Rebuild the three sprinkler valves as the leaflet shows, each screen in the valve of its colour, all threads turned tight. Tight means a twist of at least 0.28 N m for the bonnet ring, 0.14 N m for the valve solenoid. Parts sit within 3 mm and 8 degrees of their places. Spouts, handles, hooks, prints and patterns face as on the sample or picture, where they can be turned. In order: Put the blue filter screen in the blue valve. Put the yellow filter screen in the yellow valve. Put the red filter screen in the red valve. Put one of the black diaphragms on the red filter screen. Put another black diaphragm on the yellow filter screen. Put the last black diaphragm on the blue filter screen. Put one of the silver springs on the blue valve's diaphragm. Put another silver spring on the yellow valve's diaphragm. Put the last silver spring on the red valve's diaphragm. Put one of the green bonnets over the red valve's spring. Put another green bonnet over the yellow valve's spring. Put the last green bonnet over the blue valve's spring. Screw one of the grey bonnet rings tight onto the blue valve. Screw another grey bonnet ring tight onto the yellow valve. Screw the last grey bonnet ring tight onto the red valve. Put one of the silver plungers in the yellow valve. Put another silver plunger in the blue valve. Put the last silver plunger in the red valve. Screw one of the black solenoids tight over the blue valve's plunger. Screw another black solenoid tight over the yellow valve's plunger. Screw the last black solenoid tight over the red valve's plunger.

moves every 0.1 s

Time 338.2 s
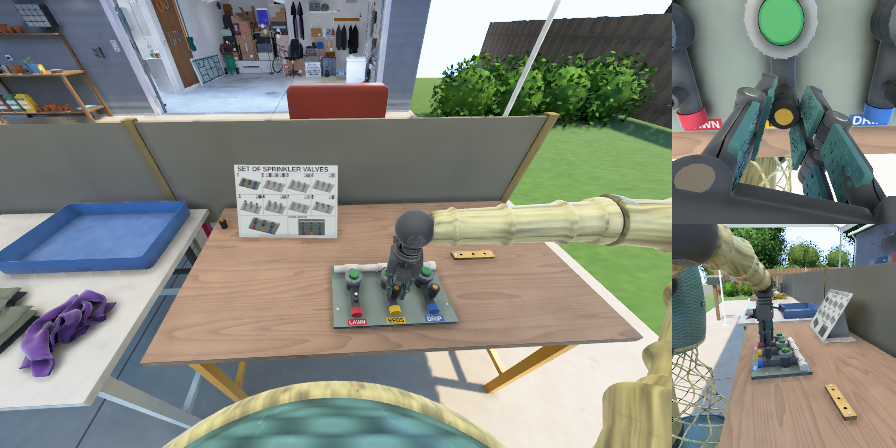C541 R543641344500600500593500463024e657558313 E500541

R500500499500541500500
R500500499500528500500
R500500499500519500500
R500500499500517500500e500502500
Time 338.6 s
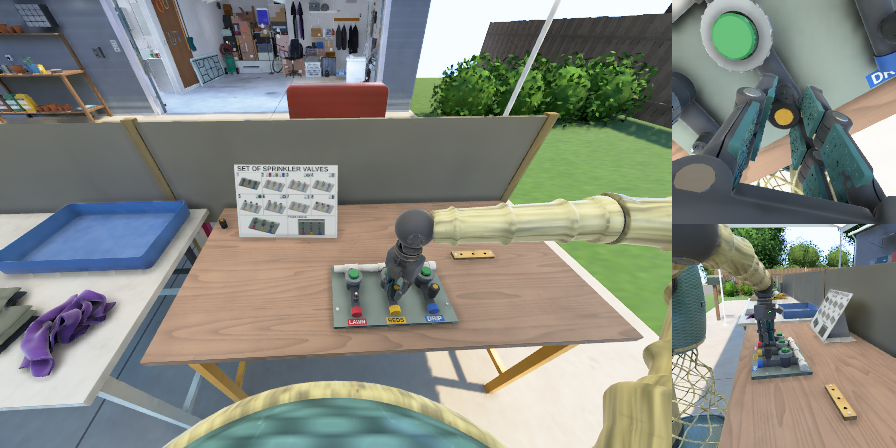C541 R543641344500600500568500427024e657557313 E500541

R500500499500517500500
R500500499500516500500
R499500499500519500500
R500500499500532500500e502502499
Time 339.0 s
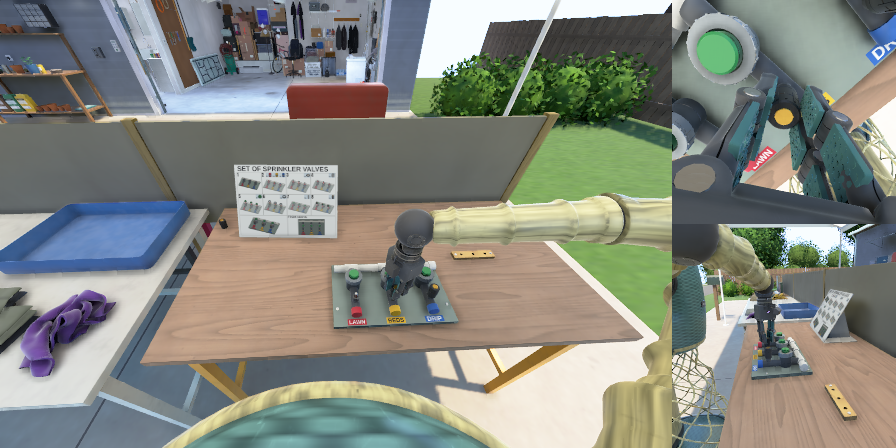C541 R543641344500600500543500410024e657557314 E500541

R500500499500542500500
R500500499500530500500
hold
hold
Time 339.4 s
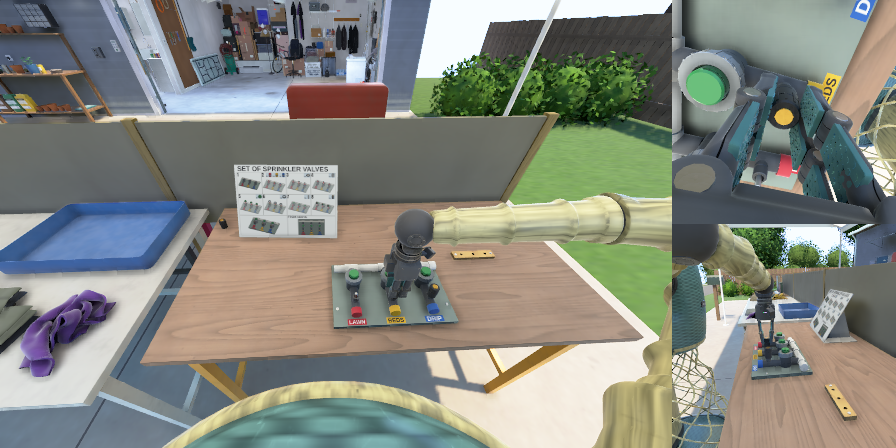C541 R543641344500600500503500400024e657557313 E500541

R499500499500500500500
hold
hold
R500500500500500500500
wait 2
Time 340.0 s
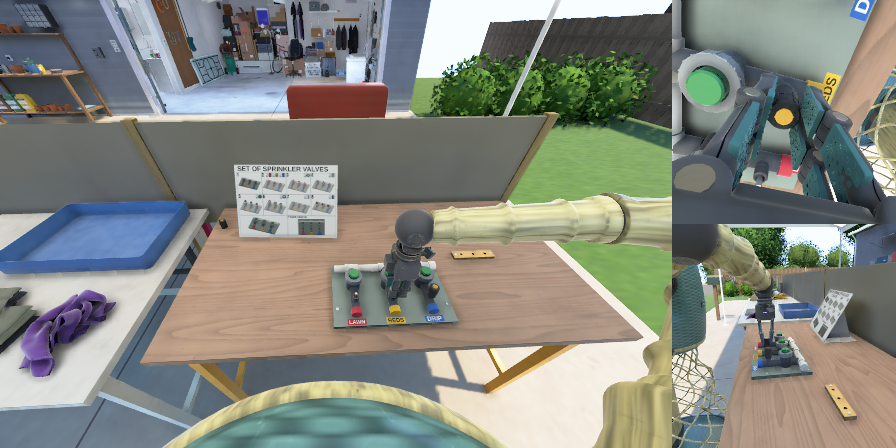C541 R543641344500600500502500400024e657557314 E500541

hold
R499500499500497500511
R499500499500492500500
R500500499501475500500
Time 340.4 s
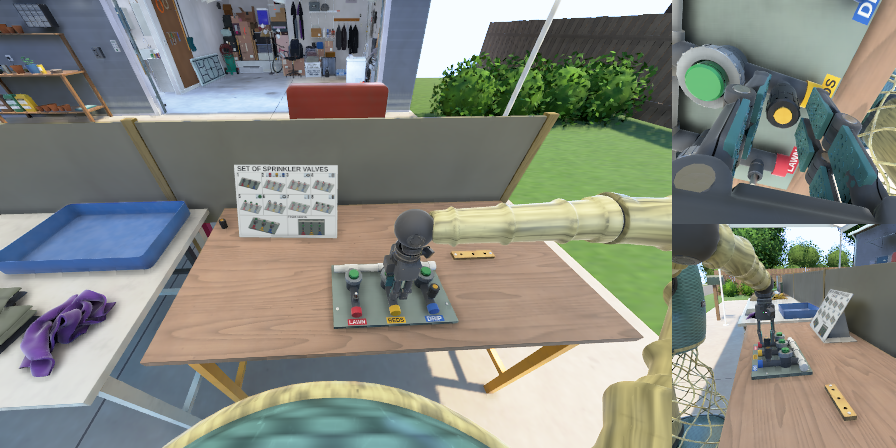C541 R543641343500600500512500401035e657557314 E500541

R500499500501458500500e501501499
R500500500500450500500
R500501500499448500500e500502500
R500500500500448500500
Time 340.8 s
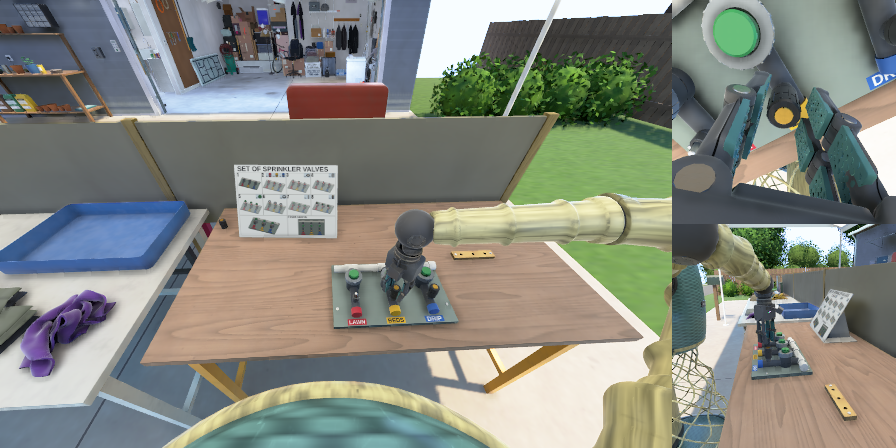C541 R543641343500600500570500429035e657557313 E500541

R500499500500448500500e499500500
R500499500500448499500e501503501
R499500500500448499500
R499500500500449500500e501501500
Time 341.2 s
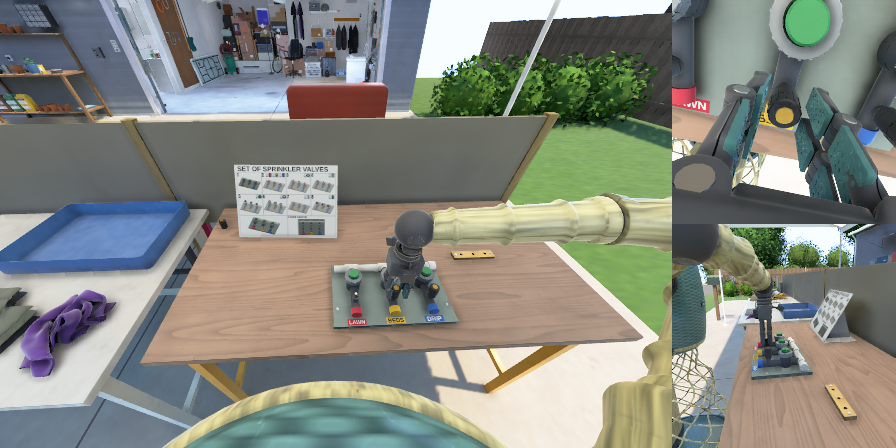C541 R543641343500600500600500509035e657557314 E500541

R500500500500448500500
R500500500500448500500e500501500
R500500500500449500500
R500500500500449500500e499501500
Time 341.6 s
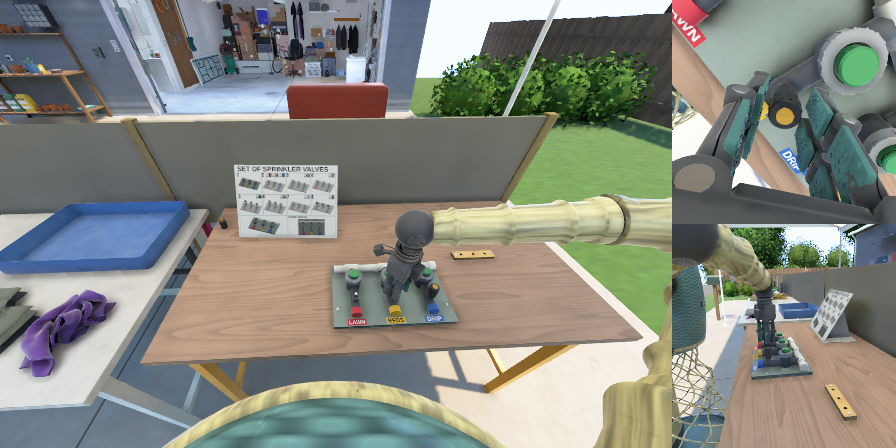C541 R543641343500600500564500577035e657558313 E500541

R500500500500448500500
R500500500500448500500e500501500
R499499500500448500500
R499500500500448500500e501501500
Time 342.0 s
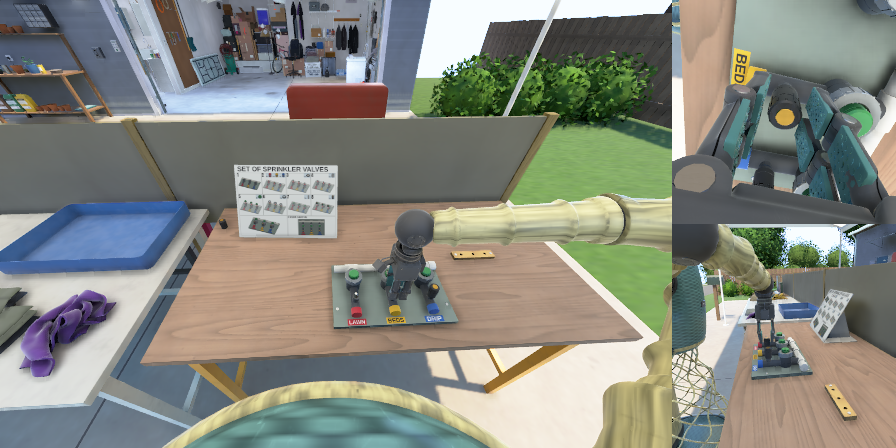C541 R543641343500600500491500600035e657557313 E500541

R500500500501448500500
R500500500501449500500e501501499
R500499500500448499500e500502501
R500500500500448499500
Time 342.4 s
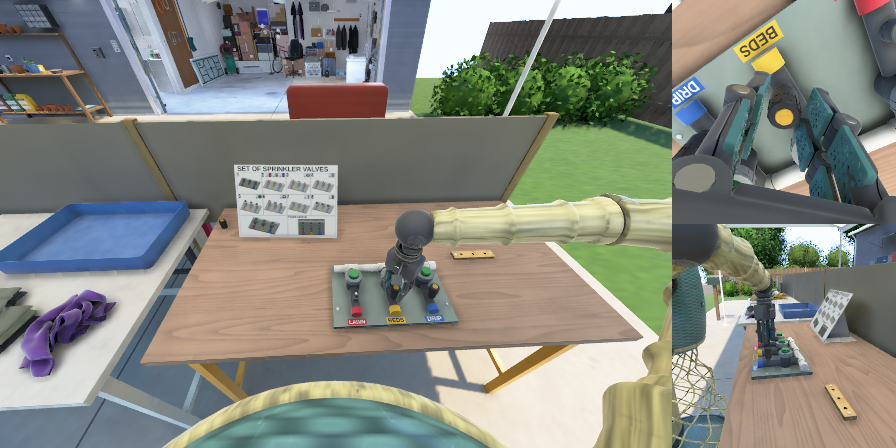C541 R543641343501600500423500564035e657558313 E500541

R500500500500448500500e501500499
R500500499500448500500
R500500499500449500500e499501500
R499500500500449500500
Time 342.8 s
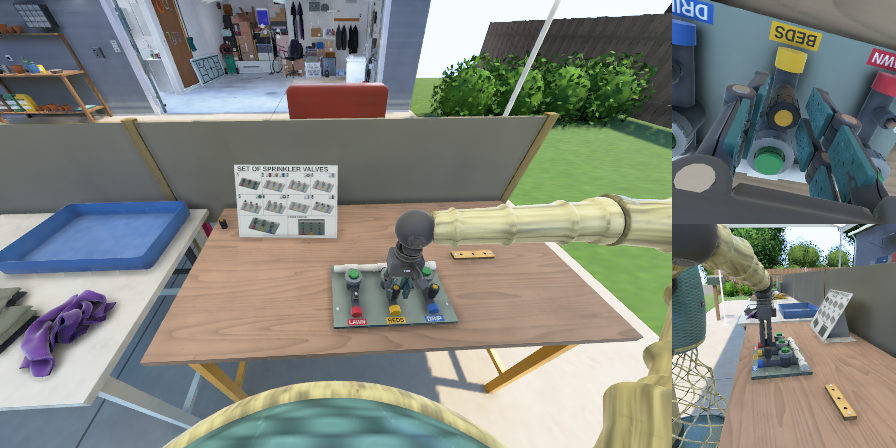C541 R543641343500600500400500492035e657558313 E500541

R499500500500448500500e500502500
R500500500500448499500
R500500500500448499500e500502501
R500499500500448500500
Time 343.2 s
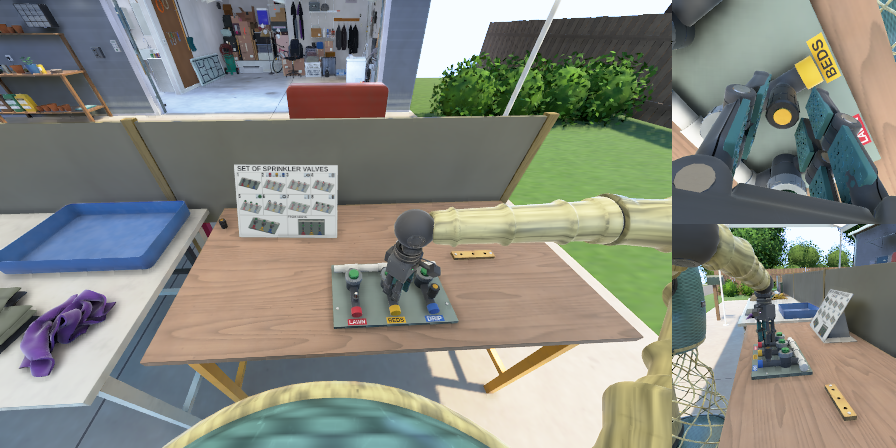C541 R543641343500600501436501423035e657558314 E500541

R500500500500461500500
R500500500500480500485
R499500500500506500500e499503501
R500500500500532500500
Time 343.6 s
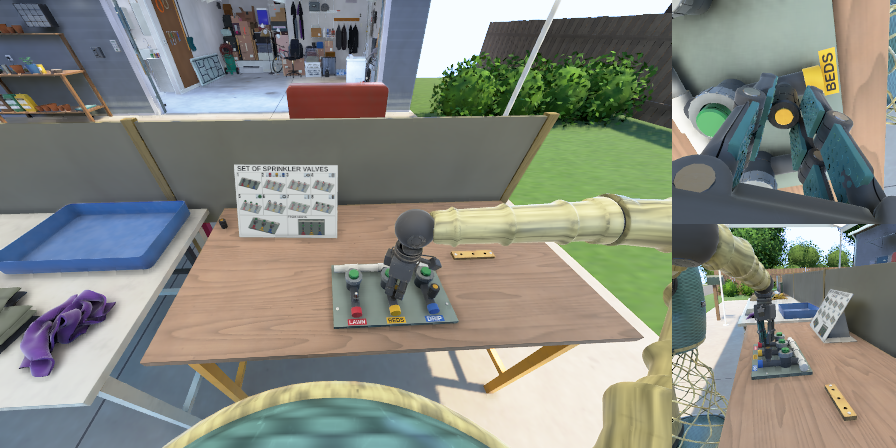C541 R543641343500600501447501415024e657558313 E500541

R499500499500546500500e500501501
R499500499500550500500
R500500499500551501494e500502499
R500500499500551501500
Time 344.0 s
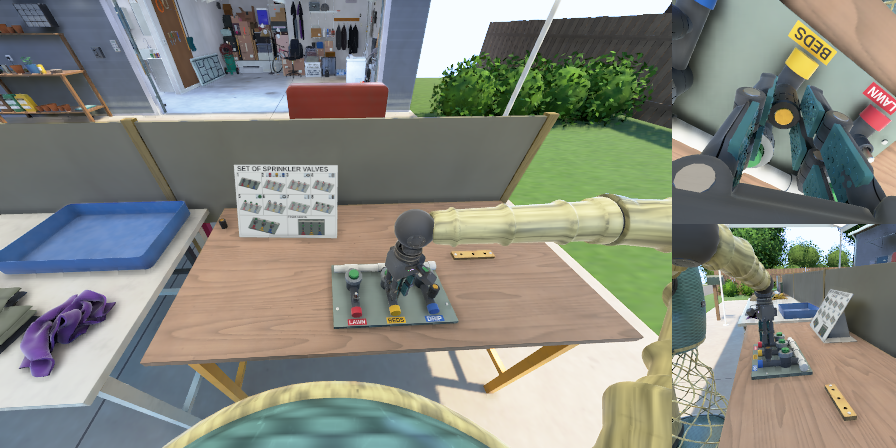C541 R543641343501600501404501474024e657558313 E500541

R500500499500548501500e500501499
R499500499500537500500
R499500499500524501500
R500500499500518501500
